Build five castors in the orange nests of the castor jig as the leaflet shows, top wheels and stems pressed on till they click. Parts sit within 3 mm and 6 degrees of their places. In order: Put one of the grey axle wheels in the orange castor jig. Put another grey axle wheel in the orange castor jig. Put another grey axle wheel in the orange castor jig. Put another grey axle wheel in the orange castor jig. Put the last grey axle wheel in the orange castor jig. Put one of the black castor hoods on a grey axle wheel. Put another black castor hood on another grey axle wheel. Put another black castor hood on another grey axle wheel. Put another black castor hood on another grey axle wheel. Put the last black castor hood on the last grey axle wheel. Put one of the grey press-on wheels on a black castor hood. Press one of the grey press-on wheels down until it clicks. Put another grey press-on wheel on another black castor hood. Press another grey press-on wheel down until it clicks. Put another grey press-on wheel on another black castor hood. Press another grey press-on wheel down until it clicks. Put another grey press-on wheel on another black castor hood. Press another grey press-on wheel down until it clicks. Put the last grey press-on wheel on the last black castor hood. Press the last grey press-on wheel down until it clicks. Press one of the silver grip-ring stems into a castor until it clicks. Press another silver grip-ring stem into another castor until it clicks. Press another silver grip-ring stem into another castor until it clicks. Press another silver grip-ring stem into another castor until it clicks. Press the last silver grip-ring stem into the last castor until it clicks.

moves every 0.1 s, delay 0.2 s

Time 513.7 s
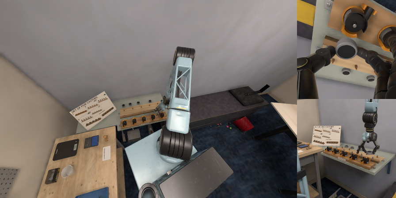C553 R540771414488598518417500445044t500465676i530595677m500532678r470601675e553588395

R503502488499500500500
R506504476
R507507471499500500500
R505509476499500500500
R503511486
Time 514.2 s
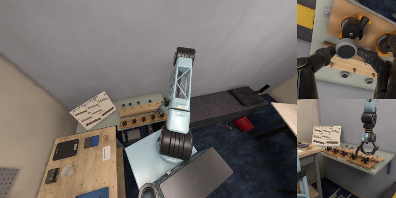C553 R541772408489598517417500445044t500465676i530595677m500532678r470601675e554588395

R501511495t500507498m500488497r500506497
R500511500t500502499m500496499r500502499
R500510500t500499500m500501500r500499501
R500506500
Rt500499500m500501500
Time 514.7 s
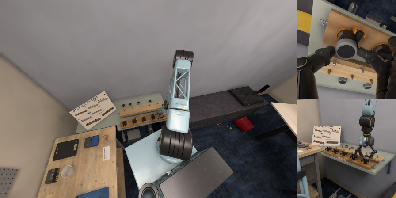C553 R542777403489598516417499445045t500464676i530595677m500533678r470604673e553594397

R500501500t500499500
Rt500497500i500506497m500503500r500504498
Rt500494500i500514493m500506500r500510493
Ri500518489m500507500r500510493
R500499500t500497500i500516490m500503500r500514490
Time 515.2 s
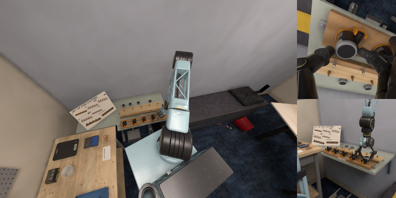C553 R542778403488598516417499445050t500462676i530596676m500536678r470603674e553595398

R500491500i500515489
R498480499i500511491r500509493
R490480495i500507494r500509492
R480488489i500504496
R475498487r500506495
